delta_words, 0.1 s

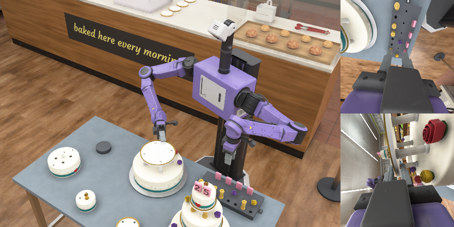R -30 1311 1418, 13 0 -99, 0 100 0, 22. L 287 1201 1183, 0 100 0, 55 0 84, 32. Base. Camera 2202, 0 62 79, 100 -1 0

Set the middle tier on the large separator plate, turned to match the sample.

R left 3 away 17 L right 0 B500500500
